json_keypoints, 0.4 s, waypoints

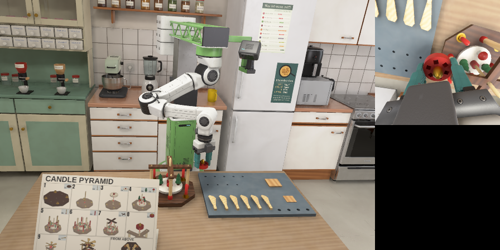R 698 -135 179, 0 0 -100, 23 -97 0, 51. Base. Camera 1811 -602 834, -88 30 -36, 30 95 6
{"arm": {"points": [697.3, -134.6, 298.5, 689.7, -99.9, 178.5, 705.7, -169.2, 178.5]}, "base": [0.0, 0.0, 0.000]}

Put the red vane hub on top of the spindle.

{"arm": {"points": [648.9, -252.5, 354.2, 639.7, -223.2, 234.2, 658.4, -281.9, 234.2]}, "base": [0.2, -0.1, 0.000]}
